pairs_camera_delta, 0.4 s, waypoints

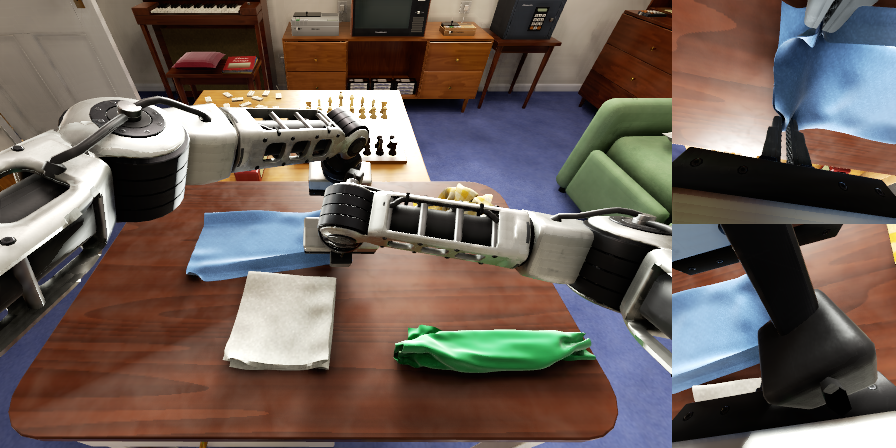R 2 46 566, -5 28 96, 100 1 5, 2. L 2 -36 648, -4 49 87, -100 -2 -4, 8. Base. Head 0 46. Camera 1278, 0 -70 -72

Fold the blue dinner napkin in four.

R: position x=-17 y=-19 z=-22 grip=+2 | L: position x=-17 y=-20 z=-22 rotation rx=-0.1 ry=+0.0 rz=+0.0 grip=-2 | base forward=+0 left=+0 turn_left=+0.0
